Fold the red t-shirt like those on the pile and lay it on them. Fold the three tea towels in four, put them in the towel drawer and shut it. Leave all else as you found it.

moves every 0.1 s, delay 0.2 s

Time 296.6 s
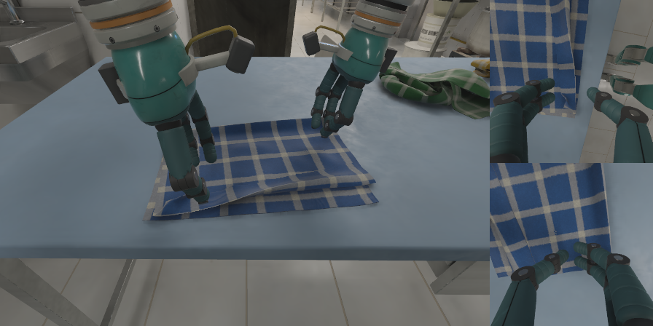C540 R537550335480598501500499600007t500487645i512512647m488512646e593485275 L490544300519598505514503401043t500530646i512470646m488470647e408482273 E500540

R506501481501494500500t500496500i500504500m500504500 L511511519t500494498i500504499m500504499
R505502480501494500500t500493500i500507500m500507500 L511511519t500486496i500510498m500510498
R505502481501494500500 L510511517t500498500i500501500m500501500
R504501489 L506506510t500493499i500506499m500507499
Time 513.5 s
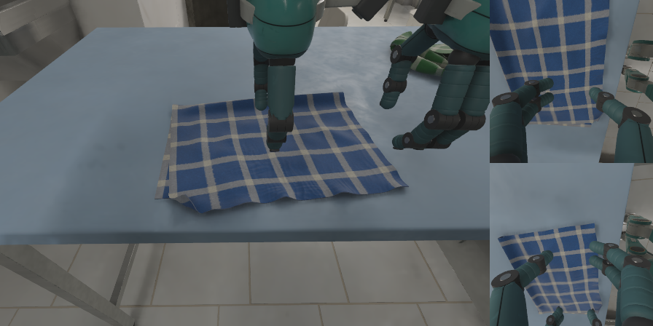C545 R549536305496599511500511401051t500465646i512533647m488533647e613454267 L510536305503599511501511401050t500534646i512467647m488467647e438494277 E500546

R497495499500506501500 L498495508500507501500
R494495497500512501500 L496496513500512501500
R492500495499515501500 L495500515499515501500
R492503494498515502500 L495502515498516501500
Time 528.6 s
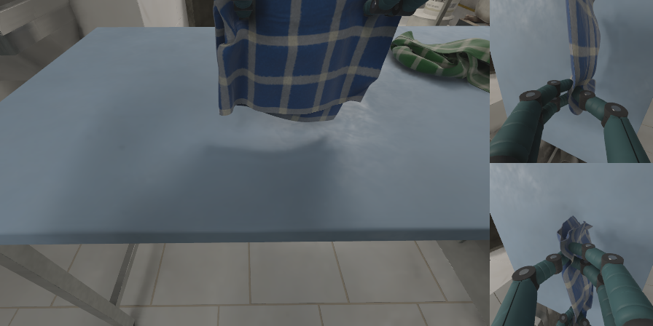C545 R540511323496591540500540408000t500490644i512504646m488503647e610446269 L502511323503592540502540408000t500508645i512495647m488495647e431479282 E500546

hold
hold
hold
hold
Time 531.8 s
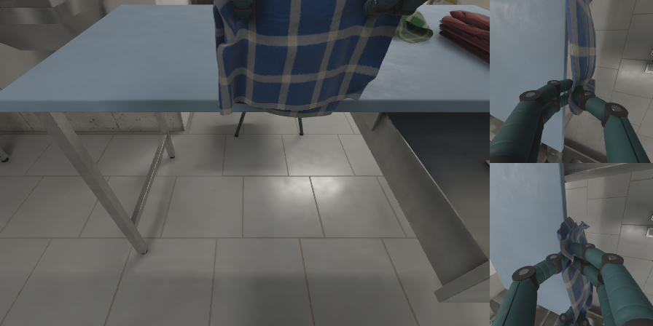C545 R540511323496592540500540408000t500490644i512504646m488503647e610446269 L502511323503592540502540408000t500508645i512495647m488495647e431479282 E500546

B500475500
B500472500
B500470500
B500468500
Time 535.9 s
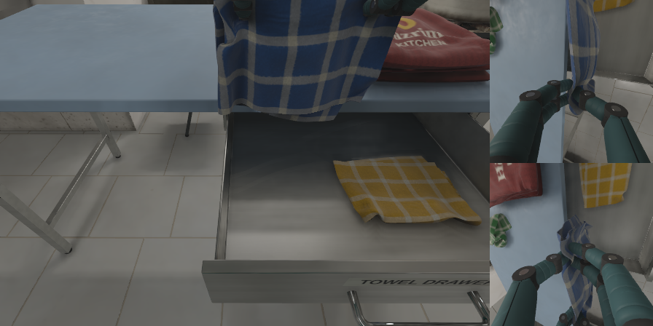C545 R540511323496592540500540408000t500490644i512504646m488503647e609446269 L502511323503592540502540408000t500508645i512495647m488495647e431479282 E500546

R509521511506501503500 L509521511506501502500
R508523511506501503500 L508523511507500502500
R508523510506500502500 L508524511507500502500
R507523510507500502500 L508524511506501502500
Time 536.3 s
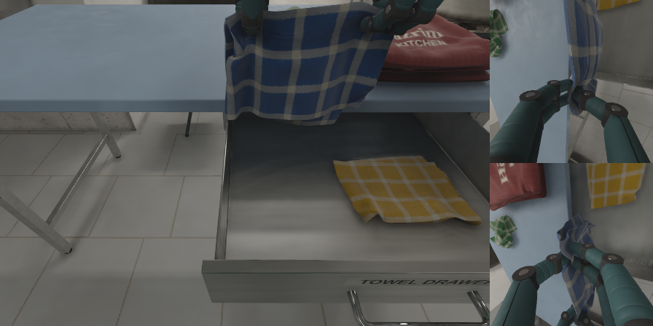C545 R543518327494588547498547412000t500490644i512504646m488503647e612450268 L505518327501588547500547412000t500508645i512495647m488495647e433481282 E500546

R506522510507501502500 L506522510506501502500
R504521509506501502500 L504520508506501502500
R502520508505500502500 L502520507506500501500
R502519507505500502500 L502520508506500501500
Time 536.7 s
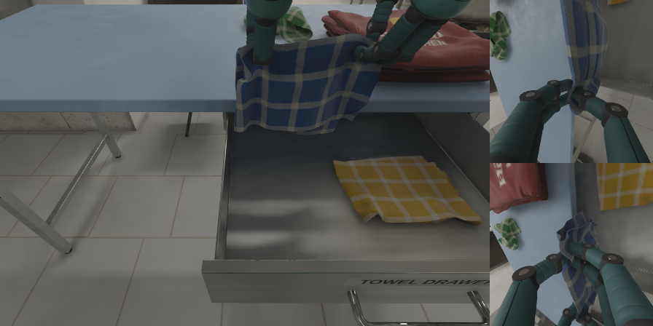C545 R546528332492583555496555417000t500490644i512504646m488503647e614457267 L508528332498583555497555417000t500508645i512495647m488495647e437486280 E500546

R503519507506501502500 L503520508505501502500
R503520508506501502500 L503519508505501502500
R503520508506500502500 L503520507506500501500e505507498
R503520508505500502500 L503520507506500501500
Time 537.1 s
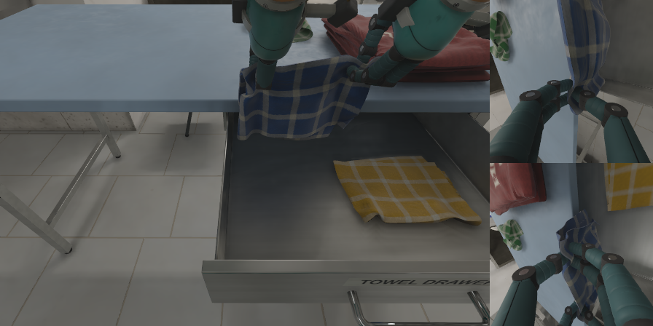C545 R547536335491578562493562422000t500490644i512504646m488503647e615465266 L509536336497579562495562421000t500508645i512495647m488495647e439490279 E500546

R502520506504501501500 L502519506504500501500
R500519504503501501500 L501519504
R499519502 L500520502501500501500
R500519502501500501500 L499520502
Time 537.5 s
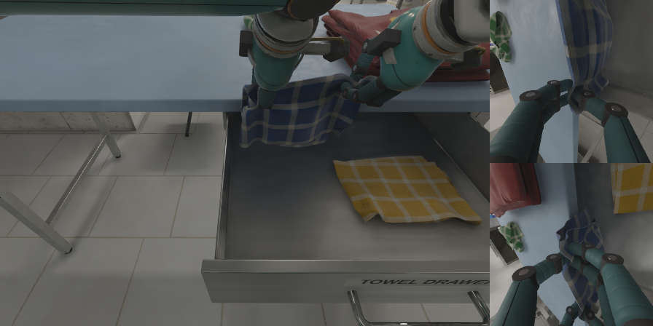C545 R548545338490573567492567426000t500490644i512504646m488503647e614472265 L510545339495574567494567426000t500508645i512495647m488495647e441494278 E500546

R500519502501500501500 L500519502502501501500
R500519501501500501500 L500519501
R500514496501500501500 L500514496
R500510490 L500510490
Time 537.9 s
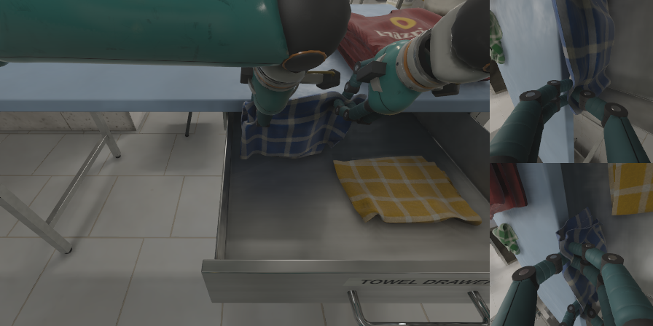C545 R548554339488572568491568427000t500490644i512504646m488503647e613479265 L510554340494572569493568427000t500508645i512495647m488495647e443498276 E500546

R500507487 L500508487
R500507487 L500508486e499503497
R501508487 L500508487e499502498
R500508487 L500508487500500501500
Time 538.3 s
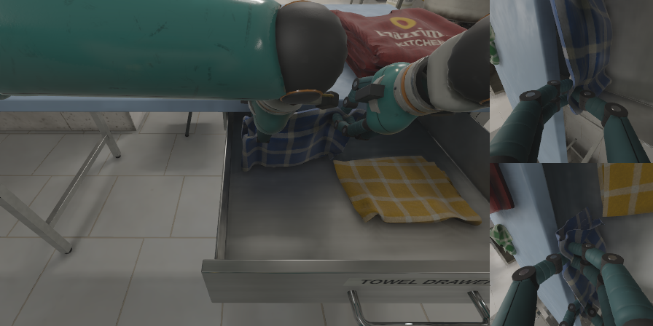C545 R548558335488571569490568427000t500490644i512504646m488503647e613483263 L510558335495572569493568428000t500508645i512495647m488495647e443502274 E500546

R500509486500500501500 L499509486
R500507487 L500507487
R500508488 L500508488
R500509488499500500500 L500509488499499500500
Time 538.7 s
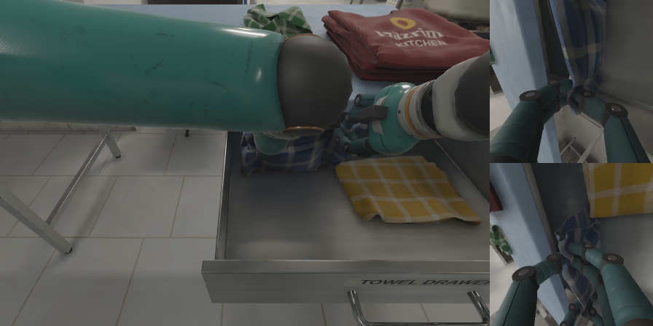C545 R548562329487571569490568428000t500490644i512504646m488503647e615486260 L510562330494572569492569428000t500508645i512495647m488495647e442503272 E500546

R500509488 L500509489
R500508489499500500500 L500508489499500501500
R500508490499500501500 L500508489
R500509489499500501500 L500509489499500500500
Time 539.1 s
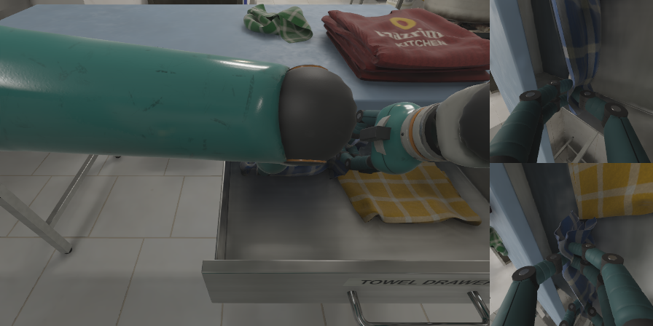C545 R548566324487572568490567427000t500490644i512504646m488503647e616489258 L510566324493573568492568427000t500508645i512495647m488495647e442506270 E500546

R500509488 L500509489499500500500
R500508489499500500500 L500508489499500501500
R500509491 L500510490
R500510493499499500500 L500511492498500500500
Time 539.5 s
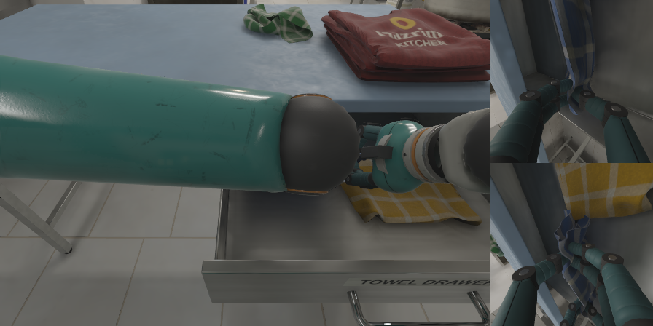C545 R548570319487573567489566426000t500490644i512504646m488503647e617491256 L510570319493574567492567426000t500508645i512495647m488495646e442509269 E500546

R500511493498499500500 L499511494e500502499
R500511493 L500510494
R500511493499500500500 L500510493499499500500
R500510493499500500500 L500510493498500500500
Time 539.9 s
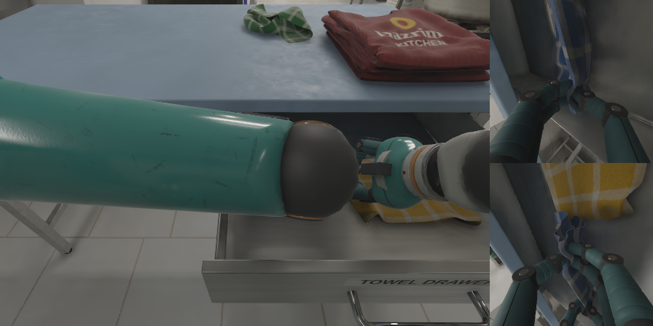C545 R548574316486574565490565424000t500490644i512504646m488503647e617494254 L509574316493575566492565425000t500508645i512495647m488495646e443511267 E500546

R500510494499500500500 L500511493498500500500
R500511494498500500500 L500511493
R500511495 L500511495499500500500
R500511496499500500500 L500511497499500500500
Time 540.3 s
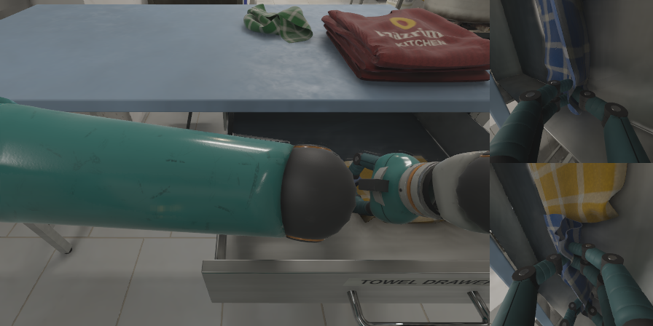C545 R548579313486575564490563423000t500490644i512504646m488503647e616496253 L510579313492577564492563423000t500508645i512495647m488495646e443513265 E500546

R500512496499500500500 L500512497498500500500
R500512497499500500500e497503501 L500511497
R500511497499500500500 L500511497499500500500
R500510498499500500500 L500511497499500500500
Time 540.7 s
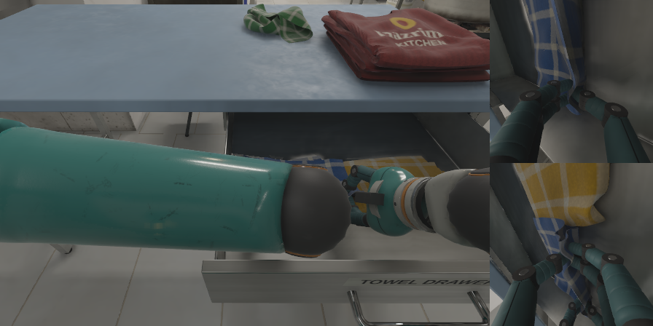C545 R548585311486577562490562422000t500490644i512504646m488503647e615499253 L510585311492578562492562422000t500508645i512495647m488495647e444516263 E500546

R500507498 L500507498
hold
hold
hold
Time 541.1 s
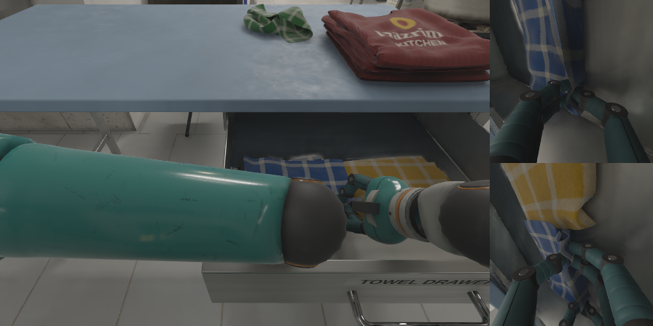C545 R548588310486577562490561421000t500490644i512504646m488503647e614501252 L510588310492578561492561421000t500508645i512495647m488495647e445517262 E500546

hold
hold
R500500500
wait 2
R500500500498499500500t500520489i500485492m500482489 L500500500498499500500t500478487i500518490m500517491
R500499499497499500500t500511495i500494497m500492495 L500500500497499500500t500487493i500509495m500508495
R500499499497499500500t500499500i500506500m500506498 L500500500497500500500t500502499i500496499m500496499
R500500499497499500500t500497501i500508501m500509499 L500500499497500500500t500504500i500495500m500495500
R500499500497500500500t500491502i500513501m500514500 L500499499497499500500t500511501i500489500m500489501
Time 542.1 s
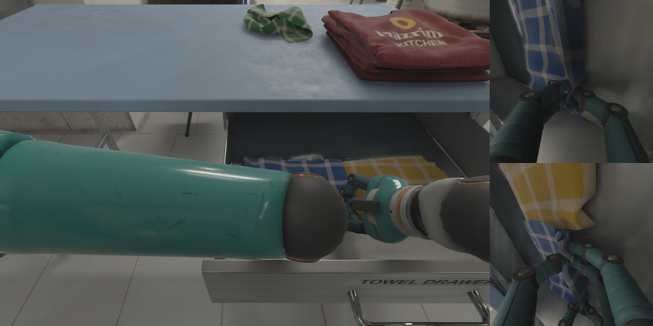C545 R548588310486579560491559420000t500490644i512504646m488503647e614499253 L510588310492580560493559420000t500508645i512495647m488494646e445517262 E500546

R500499499496500500500t500493502i500508501m500509501 L500499500497499500500t500508501i500492500m500493501
R500500499496499500500t500492500i500508500m500508500 L500500500497500500500t500508500i500491500m500491500
R500500499497499500500t500496500i500503500m500503500 L500500499496500500500t500503500i500496500m500496500
R500500498496499500500t500495500i500505500m500505500 L500499498495499500500t500505500i500495500m500494500e500495504
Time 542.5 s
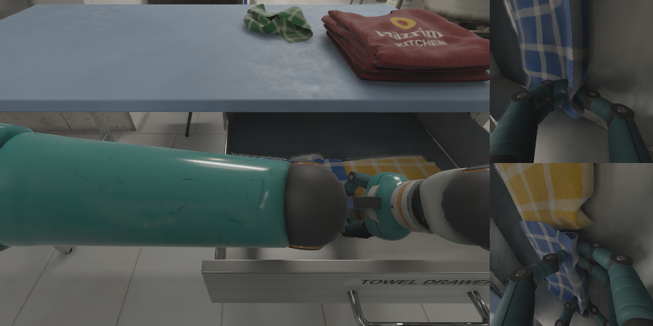C545 R548587309485582556491555417014t500484646i512515647m488515647e614497255 L510587310491583556493555417013t500516645i512486646m488486647e445516263 E500546

R500499497495499500500t500496500 L500498498495499500500t500504500i500496500
R500498498494499500500t500495500i500505500m500505500 L500498498495500500500t500505500i500495500m500495500
R500499497494499500500 L500499497495500500500t500504500i500496500m500496500
R500499497495499500500t500495500i500505500m500505500 L500499497495499500500t500505500i500495500m500495500
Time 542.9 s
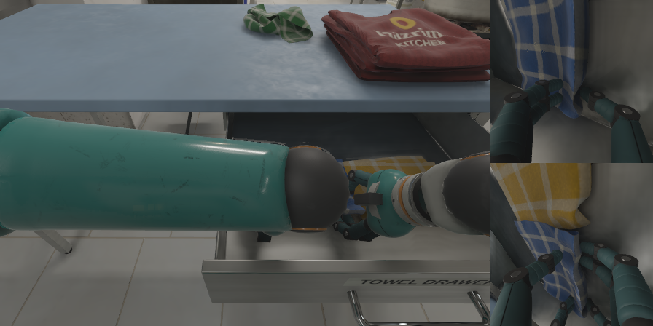C545 R548587308485585551492550414025t500478646i512520647m488520647e614494257 L510587309491586550494550413025t500522645i512480646m488480647e445515264 E500546

R500499497495500500500 L500499497494499500500i500496500m500496500
R501499497494499500500t500495500i500505500m500505500 L501499497494499500500t500505500i500495500m500495500
R501499497494499500500 L500499497495499500500i500496500m500496500
R500499498495499500500t500495500i500505500m500505500 L500499497495500500500t500505500i500495500m500495500
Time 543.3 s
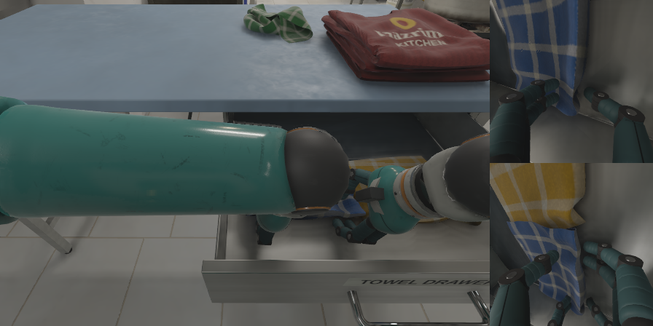C545 R548587307484589543493543410035t500473646i512525647m488525647e613491259 L510587307491590543495542410035t500527645i512475646m488474647e446514264 E500546

R500499497495499500500t500497500 L500499497495500500500i500496500
R500499497494499500500t500495500i500505500m500505500 L500499497494499500500t500504500i500495500m500495500
R500498497494499499500 L500498497494499500500t500503500m500497500
R499494497495499499500 L500493497496500500500
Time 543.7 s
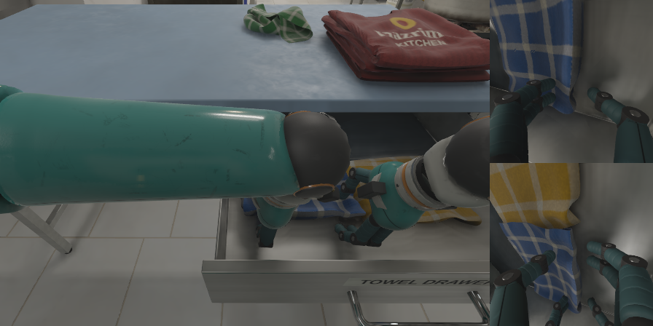C545 R548586305483592535494534406046t500468646i512531647m488531647e612486263 L510586306490593534496534406047t500533645i512469646m488469647e446513265 E500546

R500489496496499499500t500499500 L499489497497500500500
R500487496497500499500 L499487496497499499500
R500487495497500500500 L500486496497499499500
R500486496497499500500 L500486496496500500500
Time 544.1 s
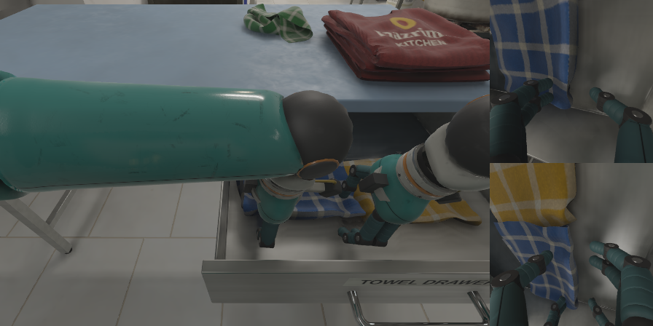C545 R548583304484594528496528404051t500465646i512533647m488533647e612483264 L509584304490595529496529404051t500535645i512466646m488467647e445513266 E500546

R501486496497499499500 L500486497496500500500
R500486496496499499500 L500486496497499499500
R500485497496500499500 L500485496497499499500e497493505
R500478500497500498500 L500478499497500499500e495489508
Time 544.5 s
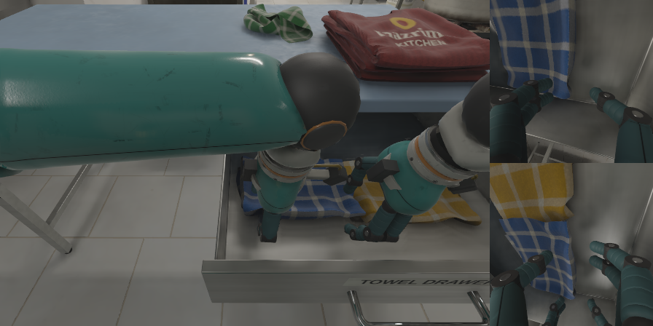C545 R548577302484596524496524403051t500465646i512534647m488533647e613477265 L510577302491597524497523403051t500535645i512466646m488467647e444511267 E500546

R500470502498500497500 L500470502497500498500
R500467503497500497500 L499467503497500497500
R500466504497499497500 L500466504497500497500
R500467504497499497500 L500467504497500497500
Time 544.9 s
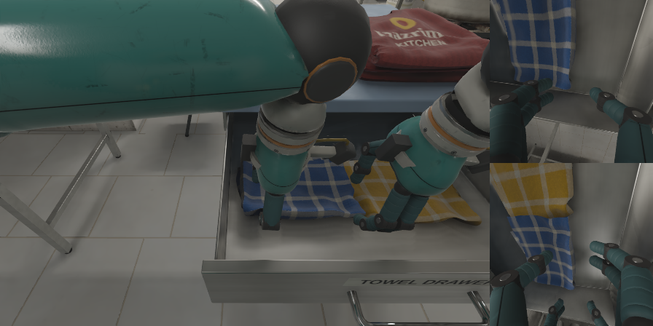C545 R548568301487597520497519402051t500465646i512534647m488533647e613470267 L510568302493598519498519402051t500535645i512466646m488467647e442507270 E500546

R500467504497500496500t500501500i500499500 L499467504497500497500t500499500i500501500m500501500
R500466504497500496500 L500466504497500497500m500500499
R499466504498500497500 L500466504497500497500m500500499
R500467503498500497500 L499467504498500497500m500499500
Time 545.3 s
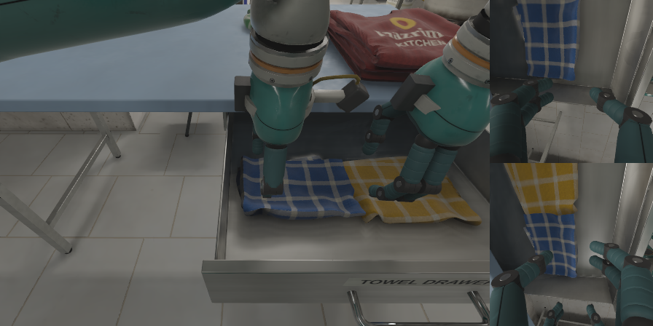C545 R548551303492599515499515401051t500465646i512533647m488533647e613457268 L509551303499599515499515401051t500535645i512466646m488467647e439500274 E500546

R500469503497500497500 L499469503498500497500m500500501e497485508
R500481503 L500481501
R500494501 L500494501499499500500
hold
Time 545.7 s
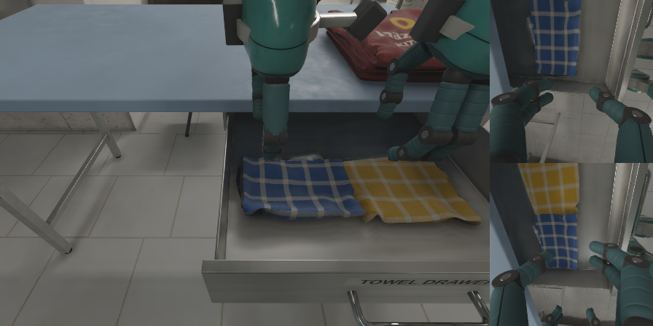C545 R548538304496599512499512401050t500466646i512533647m488533647e612451268 L509538304503599512499512401050t500534645i512467646m488466646e438496277 E500546

hold
hold
hold
R500500501
R500500502 L499501500
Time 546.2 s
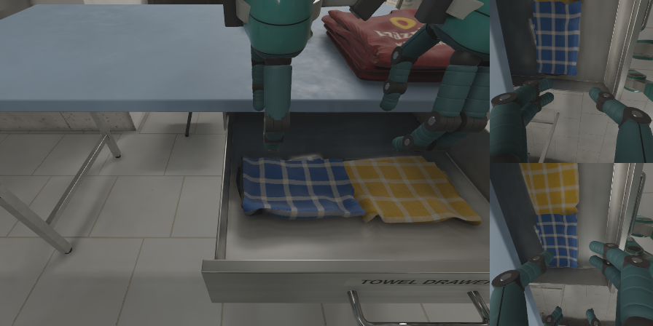C545 R548536304496599511499511401050t500466646i512533647m488533647e612450268 L509536305503599511500511401050t500534645i512467646m488467647e438495277 E500546

hold
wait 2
B500501500
B500503500
B500507500
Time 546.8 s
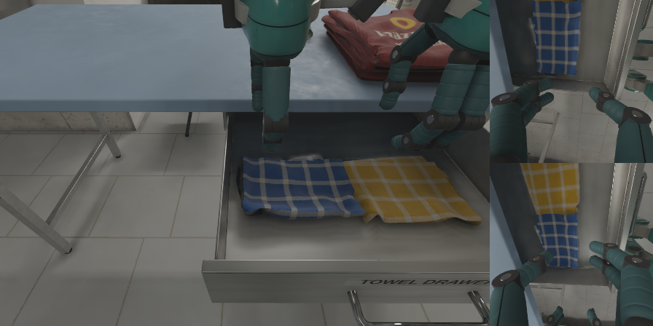C545 R548536305496599511499511401050t500466646i512533647m488533647e612450268 L509536305503599511500511401050t500534645i512467646m488467647e438495277 E500546

R499500500500500499500 B500510500
B500514500
B500517500
B499520500
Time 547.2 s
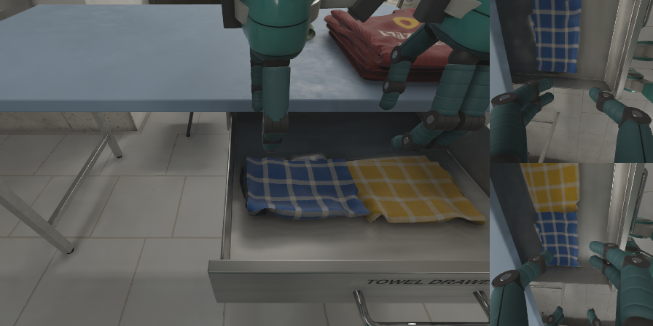C545 R548536305496599511499511401050t500466646i512533647m488533647e612450268 L509536305503599511500511401050t500534645i512467646m488467647e438495277 E500546

B499523500
B500525500
B500527500
B499530500
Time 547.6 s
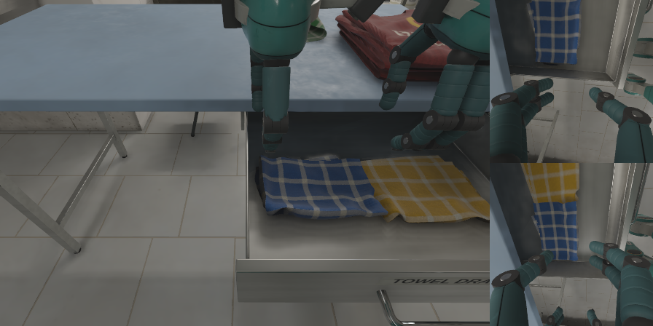C545 R548536305497599511499511401050t500466646i512533647m488533647e611450268 L509536305503599511500511401050t500534645i512467646m488467647e438495277 E500546

B499532500
B500534500
B500535499
R500501501 B499537499
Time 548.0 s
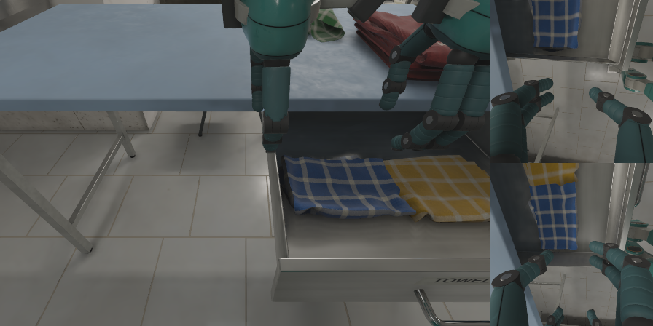C545 R548536305497599511499511401050t500466646i512533647m488533647e611450268 L509536305503599511500511401050t500534645i512467646m488467647e438495277 E500546

B499538500
B499538500
B500538500
B500538500
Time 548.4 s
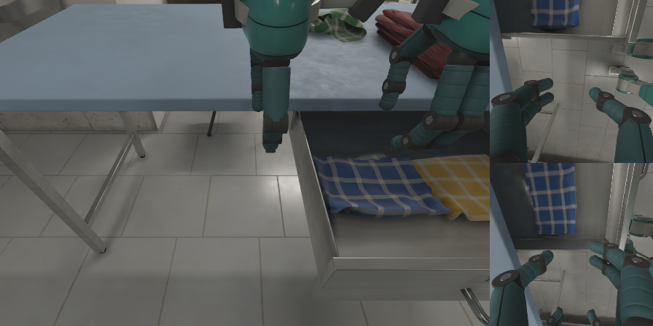C545 R548536305497599511499511401050t500466646i512533647m488533647e611450268 L509537305503599511500511401050t500534645i512467646m488467647e438495277 E500546

B499538500
B499537500
B499536500
B500535500
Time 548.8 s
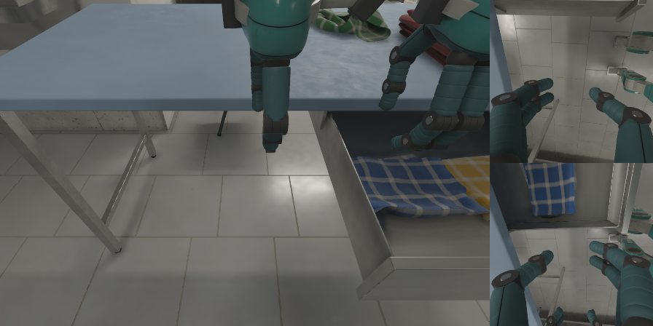C545 R548536305497599511499511401050t500466646i512533647m488533647e610450268 L509537305503599511500511401050t500534645i512467646m488467647e436495277 E500546

B500534500
B500532500
B499529499
B499527499
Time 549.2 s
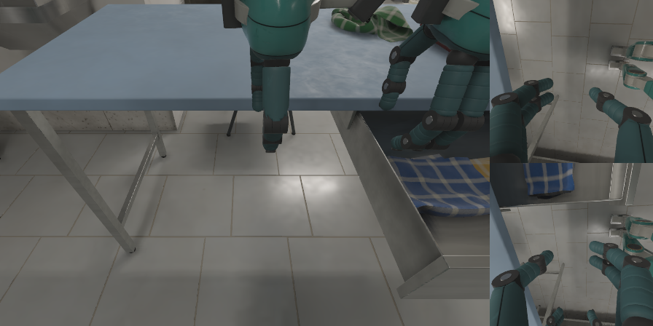C545 R548536305497599511499511401050t500466646i512533647m488533647e612450268 L509536305503599511500511401050t500534645i512467646m488467647e438495277 E500546

B499525500
B500522500
B500519500
B500516500
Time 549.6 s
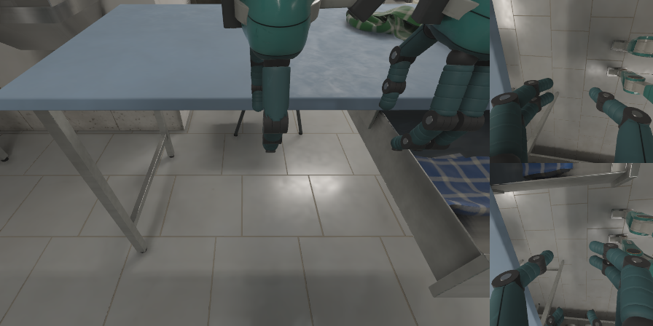C545 R548536305497599511499511401050t500466646i512533647m488533647e612450268 L509536305503599511500511401050t500534645i512467646m488467647e438495277 E500546

B500512500
B500509500
B500506500
hold
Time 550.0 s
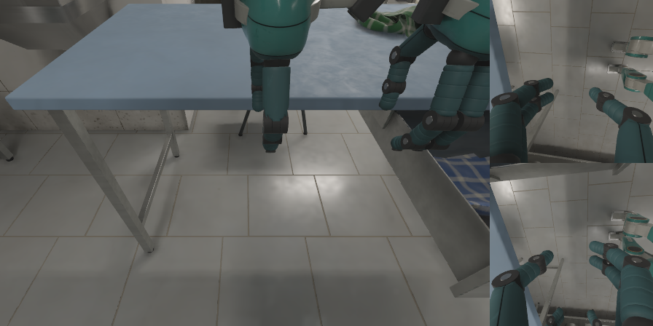C545 R548536305497599511499511401050t500466646i512533647m488533647e612450268 L509536305503599511500511401050t500534645i512467646m488467647e438495277 E500546

B504500500
B513499500
B523500500
B532500500
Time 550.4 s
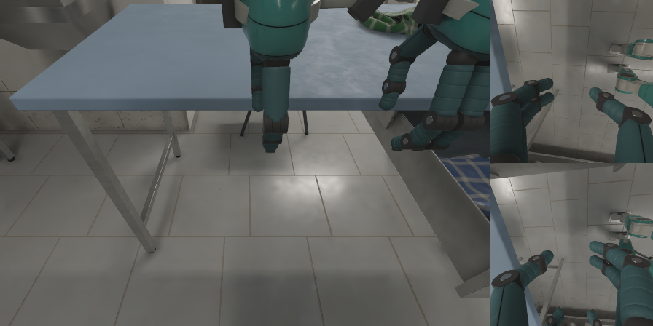C545 R548536305497599511499511401050t500466646i512533647m488533647e612450268 L509536305503599511500511401050t500534645i512467646m488467647e438495277 E500546

B541500500
B549500500
B555501500
B560500500
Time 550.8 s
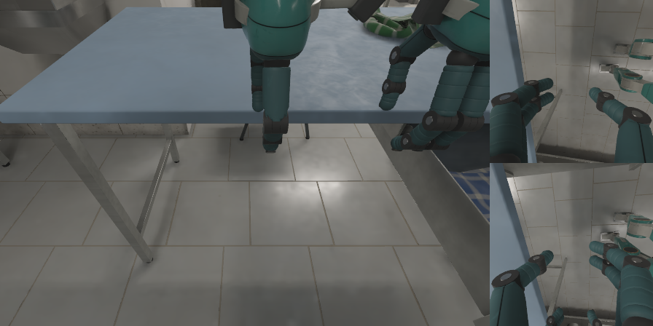C545 R548536305497599511499511401050t500466646i512533647m488533647e612450268 L509536305503599511500511401050t500534645i512467646m488467647e438495277 E500546

B564500500
B567500500
B567500499
B566500499
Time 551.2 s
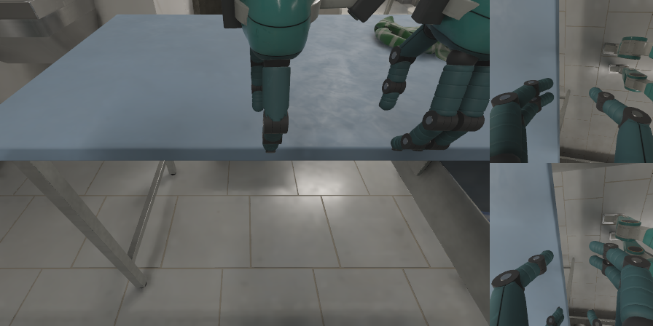C545 R548536305497599511499511401050t500466646i512533647m488533647e612450268 L509536305503599511500511401050t500534645i512467646m488467647e438495277 E500546

B564500500
B560500500
B556500500
B550500500
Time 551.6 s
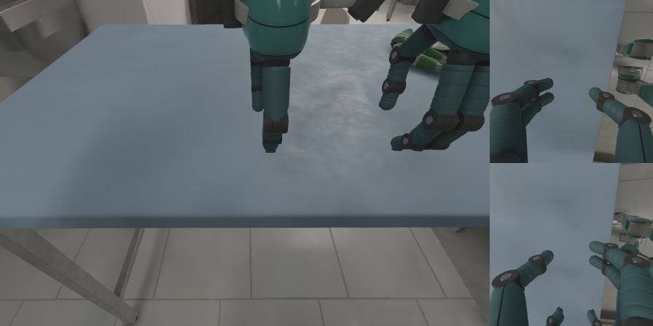C545 R548536305497599511499511401050t500466646i512533647m488533647e612450268 L509536305503599511500511401050t500534645i512467646m488467647e438495277 E500546

B542500500
B534500500
B525500500
B515500500
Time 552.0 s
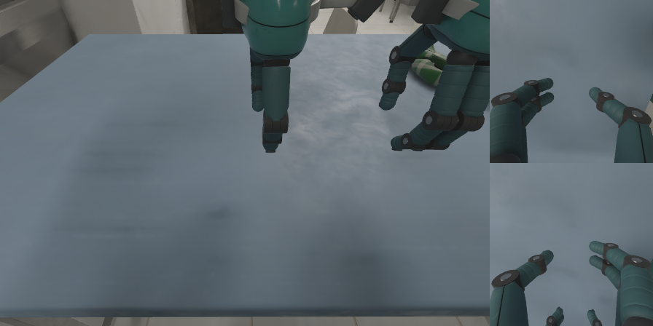C546 R548536305497599511499511401050t500466646i512533647m488533647e612450267 L509537305503599511500511401050t500534645i512467646m488467647e438495276 E500546

B506500500
hold
hold
hold
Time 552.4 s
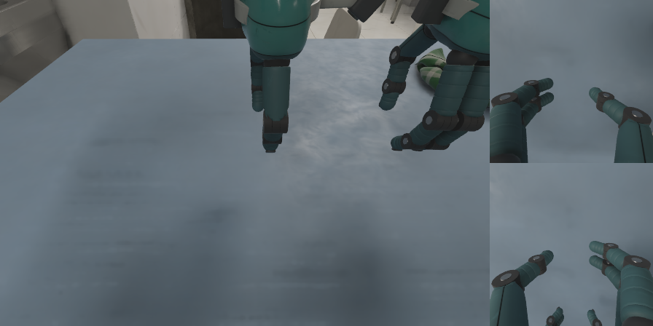C546 R548536305497599511499511401050t500466646i512533647m488533647e612450268 L509537305503599511500511401050t500534645i512467646m488467647e438495277 E500546

hold
hold
hold
hold
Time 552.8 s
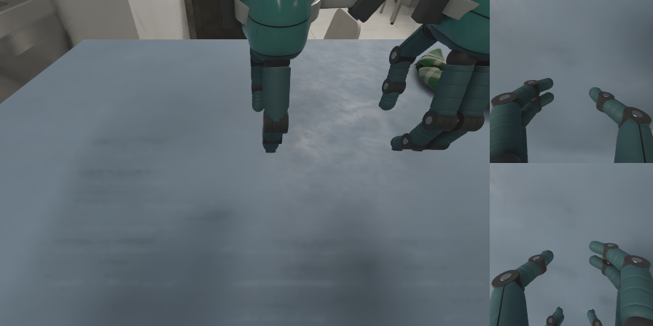C545 R548536305497599511499511401050t500466646i512533647m488533647e612450268 L509537305503599511500511401050t500534645i512467646m488467647e438495277 E500546

E492496
E468483
E435465
E405449
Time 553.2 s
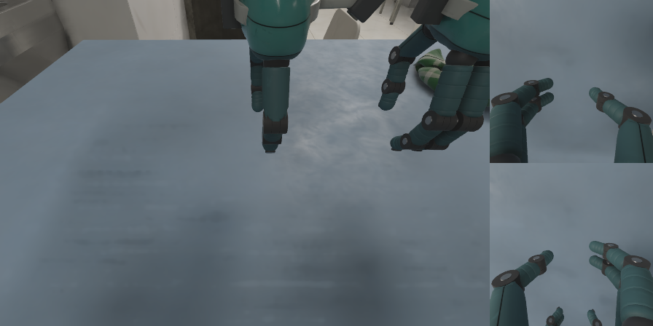C545 R547536305497599511500511401050t500466646i512533647m488533647e611450269 L509537305503599511501511401050t500534645i512467646m488467647e437495276 E500546

E389440
E393442
E416455
E450473
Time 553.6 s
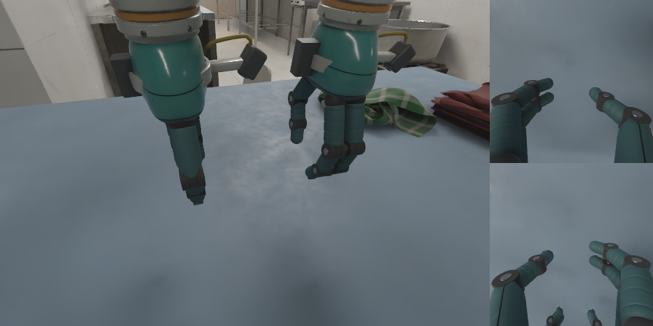C535 R518541313493599509534511406050t500466646i512533647m488533647e591455301 L482541300499599511534511407050t500534645i512467646m488467647e424500249 E480535

hold
hold
hold
hold
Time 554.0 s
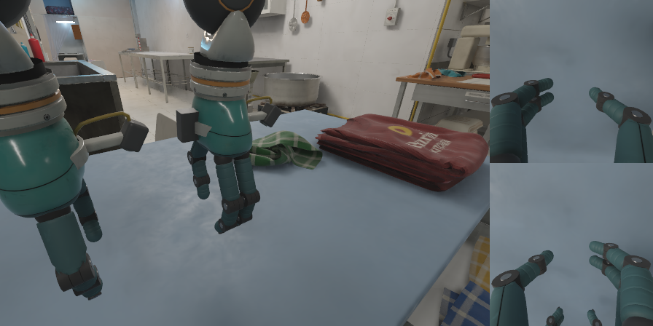C526 R492545313491599507559511420050t500466646i512533647m488533647e565459321 L461545289496599511560511421050t500534645i512467646m488467647e420504224 E463526

hold
hold
R505491509500507501500t500499500i500501500
R511486519500514501500i500502500m500501500
R513486522500516501500
